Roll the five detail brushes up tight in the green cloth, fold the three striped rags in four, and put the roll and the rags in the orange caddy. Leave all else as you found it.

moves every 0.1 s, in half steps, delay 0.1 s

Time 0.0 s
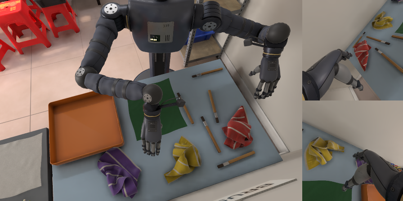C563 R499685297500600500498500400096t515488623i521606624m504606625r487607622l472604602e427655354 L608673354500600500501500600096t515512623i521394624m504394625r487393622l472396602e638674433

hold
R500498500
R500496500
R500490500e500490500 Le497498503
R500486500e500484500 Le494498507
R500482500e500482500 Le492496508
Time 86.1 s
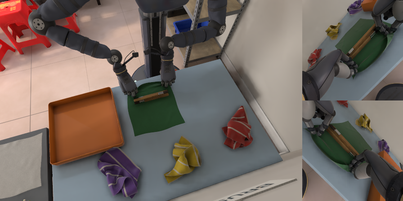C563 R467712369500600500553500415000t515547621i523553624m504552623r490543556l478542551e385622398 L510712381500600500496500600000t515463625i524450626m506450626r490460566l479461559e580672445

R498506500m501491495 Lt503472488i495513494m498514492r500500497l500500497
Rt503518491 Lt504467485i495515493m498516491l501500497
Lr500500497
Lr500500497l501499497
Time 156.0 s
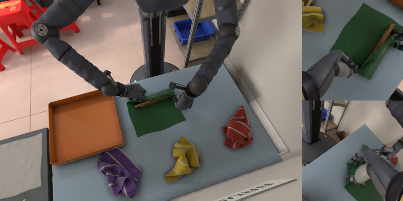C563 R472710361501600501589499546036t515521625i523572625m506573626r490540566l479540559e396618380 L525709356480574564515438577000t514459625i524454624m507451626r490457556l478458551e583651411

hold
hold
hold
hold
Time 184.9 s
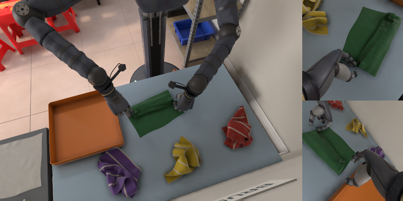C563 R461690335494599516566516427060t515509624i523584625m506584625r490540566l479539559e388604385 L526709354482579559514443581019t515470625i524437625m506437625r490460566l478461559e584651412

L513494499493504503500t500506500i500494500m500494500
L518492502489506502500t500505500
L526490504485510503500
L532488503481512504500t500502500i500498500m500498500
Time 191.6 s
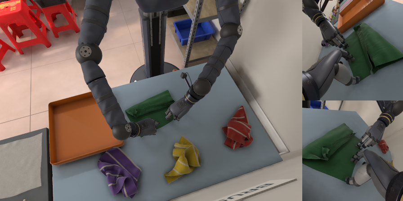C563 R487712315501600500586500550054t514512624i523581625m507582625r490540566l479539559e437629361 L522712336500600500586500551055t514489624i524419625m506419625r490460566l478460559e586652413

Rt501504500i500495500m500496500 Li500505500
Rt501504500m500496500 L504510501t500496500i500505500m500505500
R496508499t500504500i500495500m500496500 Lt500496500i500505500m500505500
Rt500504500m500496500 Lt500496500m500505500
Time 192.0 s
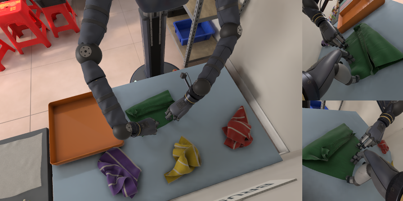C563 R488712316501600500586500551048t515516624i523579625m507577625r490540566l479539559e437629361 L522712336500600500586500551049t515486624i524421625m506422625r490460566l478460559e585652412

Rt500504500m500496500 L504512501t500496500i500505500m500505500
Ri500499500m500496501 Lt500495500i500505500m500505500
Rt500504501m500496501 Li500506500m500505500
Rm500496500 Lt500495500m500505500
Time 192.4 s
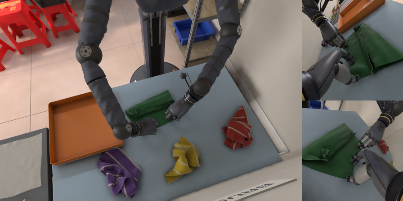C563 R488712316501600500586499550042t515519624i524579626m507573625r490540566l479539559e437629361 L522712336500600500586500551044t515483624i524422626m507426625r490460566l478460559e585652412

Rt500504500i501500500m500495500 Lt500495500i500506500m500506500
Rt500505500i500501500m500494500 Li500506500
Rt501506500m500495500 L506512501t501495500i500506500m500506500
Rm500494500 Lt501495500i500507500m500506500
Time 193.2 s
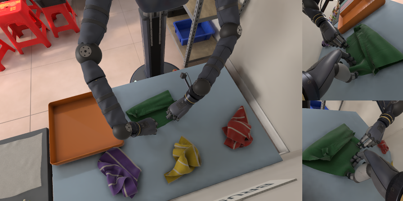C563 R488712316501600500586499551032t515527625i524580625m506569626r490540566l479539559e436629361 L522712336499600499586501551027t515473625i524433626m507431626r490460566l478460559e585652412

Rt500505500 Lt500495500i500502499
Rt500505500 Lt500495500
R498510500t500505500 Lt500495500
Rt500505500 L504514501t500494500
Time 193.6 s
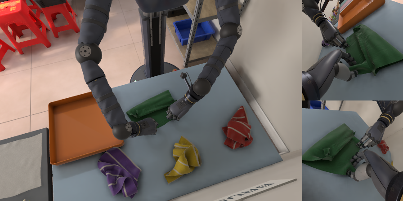C563 R488712316501600500586500551027t515533625i524580625m506570626r490540566l479539559e436629361 L522712336500600500586501551021t515469625i524433626m506431625r490460566l478460559e585652413

Rt500505500 Lt500495500
Rt501506500 Lt500494499
Rt501506500 L500512498t500493499
Rt501506499 L500510500t500493499
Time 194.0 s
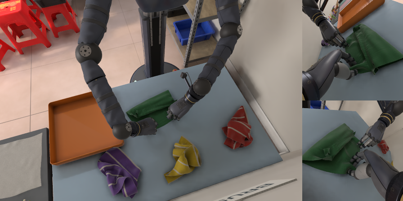C563 R487712316500600499586500551022t514537625i524580625m506568626r490540566l479539559e436629361 L523712336501600500586500551017t515466625i524436625m506431625r490460566l478460559e585651412

Rt500508499
R500508500 L502508500t500495500
Lt500494500
R500508500t500503500 Lt500494500
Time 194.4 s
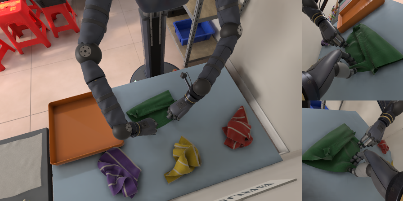C563 R487712315500600500586500551014t515544625i524580625m506568625r490540566l479539559e436629361 L523712336500600500586499551011t515460625i524436625m506432625r490460566l478460559e586652413

R498510500t501502498i500497499m500497499 Lt500494499
Rt501509496i500492499m500493498r500500497l500500498 L500510498t500496499i500501500m500501500
Rt502513494i500490499m500491497 Lt501492497i499506499m500506499r500500499l501500499
Rt501510496m500493498r500500497l501500497 Lt501486495i499508498m500508498r500500497l501500497
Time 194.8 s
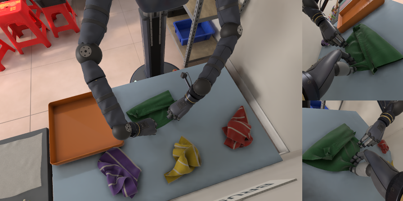C563 R487712315500600500586500550006t515549623i524577625m506565624r490540566l479539559e437629361 L523712336500600500586500551007t515456625i524436625m506432625r490460566l478460559e586652413

R498510500r500500497l501501497 L500510500t501486495i499508498m500508498
Rt500506498r500500497 Lr500500497
R498508501r500500497l500500498 L500510500r500500497l501500498
Ri499497500r500500497l500500498 Ll501499498
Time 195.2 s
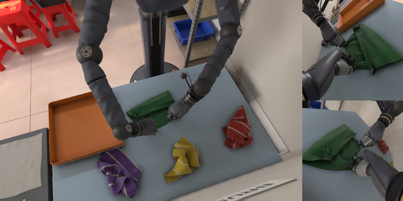C563 R488712316501600500586499551000t517554621i524572625m506563624r490540561l479540555e437629361 L523712336500600500586500551000t515451624i524439625m506437625r490460563l479460556e585652413

R498510500l500500498 Lr500500497l500499498
R498510500r500501497l500501498 L500508500r500500497l500500498
Rl500501498 Ll500500498
R500508500 Lr500499497l500500498
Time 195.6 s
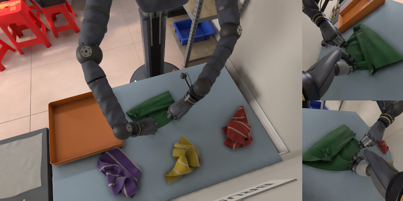C563 R488712316501600500586499551000t517554622i523571625m506563624r490540558l479540553e437629361 L522712336500600500586500551000t514451624i524440625m506437624r490460560l479460554e585652412

Rr500501499l500501499 L500508500l500499498
R500510500l500501499 L498508500
Rr500501499 Lr499499499l500499499
R500508500r500502499 L499508498
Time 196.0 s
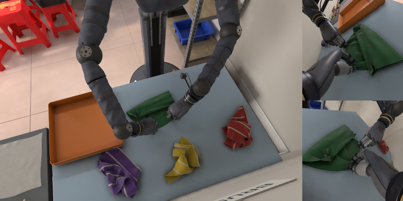C563 R488712316501600500586499551000t517554622i523570624m506563624r490541557l478541551e437629361 L522712336500600500586500551000t514451624i524441625m506437624r490459557l479459552e585652412

L499510498r500499499
R500510500 Lr500498499
hold
R502510500r499500500 L499510498
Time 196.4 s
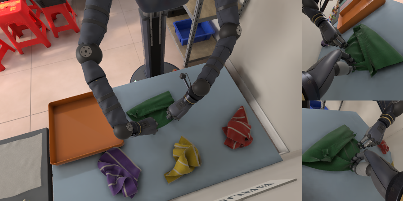C563 R489712316501600500586499551000t517554622i523569624m506563624r490543556l478542551e437629361 L522712336500600500586500551000t514451624i524441625m506437624r490457556l478458551e584652412

hold
hold
R500510500
R502510500 L498510500
hold
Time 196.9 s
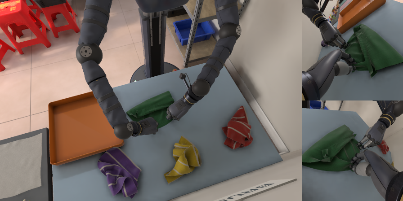C563 R489712316501600500586499551000t517554622i523568624m506563624r490543556l478542551e437629361 L521712335500600500586500551000t514451624i524441625m506437624r490457556l478458551e584651412

R502510500 L499508498
R501510502
L499510498
R501510502
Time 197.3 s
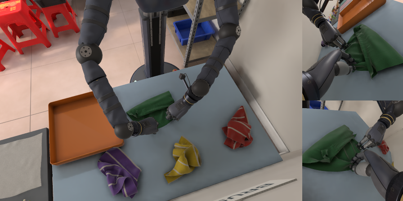C563 R489712317501600500586499550000t517554622i523568624m506563624r490543556l478542551e437629361 L521712335500600500586500551000t514451624i524441624m506437624r490457556l478458551e584651411

hold
L500510500
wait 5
R500506500 L500506500
R500504500 L501502502
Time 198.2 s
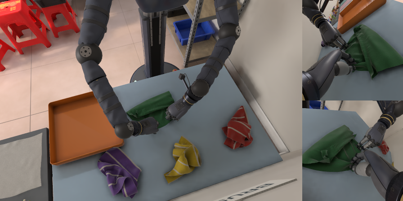C563 R489712317501600500586499550000t517554622i523568624m506563624r490543556l478542551e436629361 L521712335500600500586500551000t514451624i524441625m506437624r490457556l478458551e583651411

R498498501 L501498502
R496492501 L501492504t503487495i499506498m500505498
R496486501 L503484505
R495480503 L503480505
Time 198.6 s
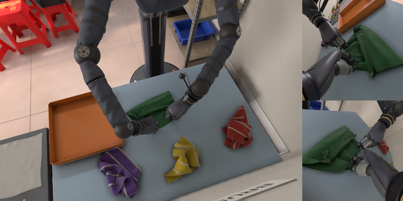C563 R489711317500600500586500551000t517554622i523569625m506563624r490543556l478542551e435629361 L521711336500600501586499551000t514451623i524441625m506437624r490457556l478458551e584651412

R493478503 L503478507
R494478501 L503480507
R494478501 L503480505
R496480501 L501482504
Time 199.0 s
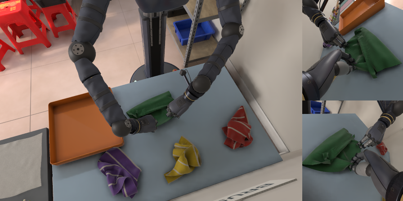C563 R488707317500600500586500551000t517554622i523569625m506563624r490543556l478542551e431626361 L521707337500600500586499551000t514450623i524440625m506437624r490457556l478458551e587651412

R496484501 L501484504
R498488501 L501488504
R498492500 L501492502
R498496500
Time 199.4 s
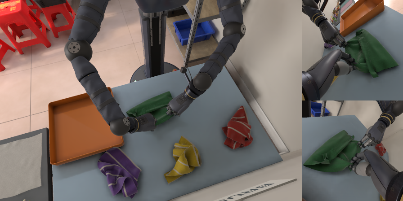C563 R487703317500600500586500551000t517554622i523569625m506563624r490543556l478542551e429624362 L521703338500600500586500551000t514450623i524440625m506437624r490457556l478458551e588650412

hold
L500500500
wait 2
R500498502 L499498504
R497496503 L499496506
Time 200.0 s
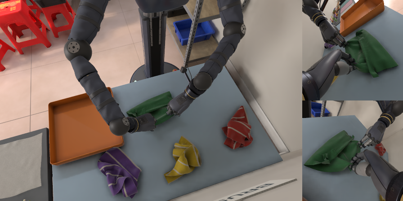C563 R487703317500600500586500551000t517554622i523569625m506563624r490543556l478542551e428624362 L521703338500600500586500551000t514450623i524440625m506437624r490457556l478458551e589650412

R495492505 L498492508
R494488509 L496490509
R493486513 L493486513
R489484514 L492484517
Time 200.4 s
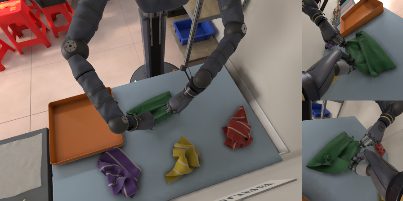C563 R486701319500600500586500551000t517554622i523569625m506563624r490543556l478542551e426623362 L521701339500600500586499551000t514450623i524440625m506437624r490457556l478458551e590650413

R488482516 L492482519
R488480516 L492482519
R490482518e474482506 L492482519
R488482518 L491482521500500502500
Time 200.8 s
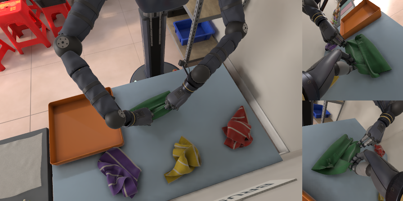C563 R483697322500600500586500551000t517554622i523570625m506563624r490543556l478542551e420621364 L519697343500600500586500551000t514450623i524440625m506437625r490457556l478458551e591650414

R488482518 L489482520
R488484518 L490484518
R487486520 L490484518
R487486520 L489484520
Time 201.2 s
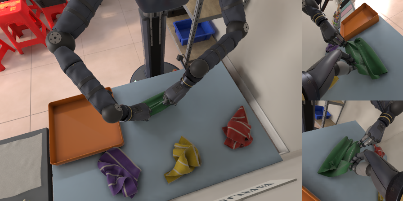C563 R481694326500600500586500551000t517555622i523570625m506563624r490543556l478542551e414618365 L516694347499600500586501551000t514450623i524440625m506437625r490457556l478458551e593651415

R487484520 L489486520
R489484520 L489486520
R489486520 L489486520
R490486518 L490486518
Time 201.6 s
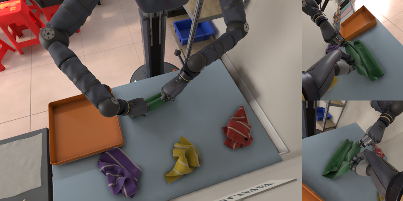C563 R478690331500600500586500551000t517555622i523570625m506563624r490543556l478542551e409616368 L514690352499600500586501551000t514450623i524440625m506436625r490457556l478458551e593651416

R491488514 L490488516
R493492511 L493492513
R496494507 L496496507
R497496503 L499496504
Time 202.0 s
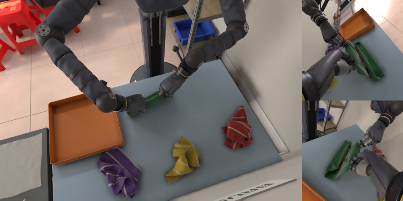C563 R477688334500600500586500551000t517555622i523570625m506563624r490543556l478542551e405614370 L512688355500600500586500551000t514450623i524440625m506437625r490457556l478458551e593652417

hold
hold
L500500500
hold
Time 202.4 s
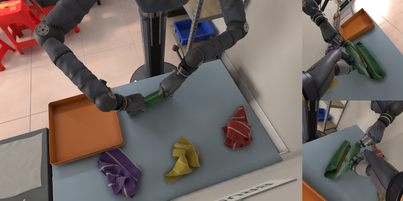C563 R476688334500600500586500551000t517555622i523570625m506563624r490543556l478542551e405614371 L512688355499600500586500551000t514450623i524440625m506436625r490457556l478458551e593652417

hold
hold
hold
hold
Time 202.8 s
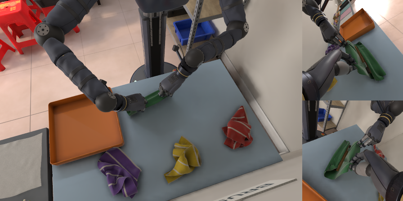C563 R476688334500600500586500551000t517555622i523570625m506563624r490543556l478542551e405614371 L512688355499600500586500551000t514450623i524440625m506437625r490457556l478458551e593652417

R500498500 L500498502
R500496500 L500494502
R498490500 L500490500
R498488500 L500488500
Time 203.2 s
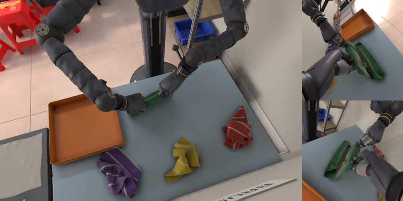C563 R476687334500600500586500551000t517555622i523570625m506563624r490543556l478542551e405614371 L512687355499600500586501551000t514450623i524440625m506437625r490457556l478458551e593651417

R500488500499500498500 L500488500500500498500
R500488500 L502488500
R500490500 L502490500
R500492500 L500494500
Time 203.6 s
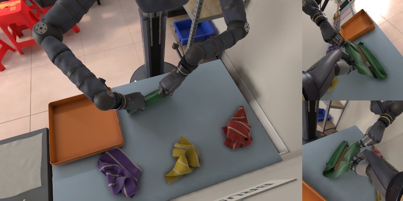C563 R476685334501600499586499551000t517555622i523570625m506563624r490543556l478542551e404613371 L512685355500600500586500551000t514450623i524440625m506436625r490457556l478458551e593651416

L500496500
hold
hold
hold
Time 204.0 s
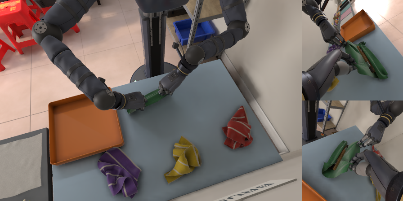C563 R476684334501600499586499551000t517555622i523570625m506563624r490543556l478542551e404612371 L512684355500600500586500551000t514450623i524440625m506437625r490457556l478458551e593650415

hold
hold
hold
hold
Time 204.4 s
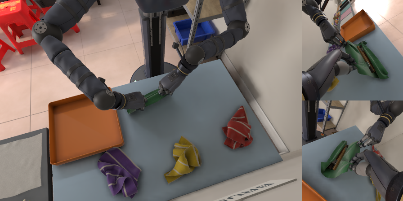C563 R476684334501600500586499551000t517555622i523570625m506563624r490543556l478542551e404612371 L512684355500600500586500551000t514450623i524440625m506437625r490457556l478458551e593650415

hold
hold
hold
hold
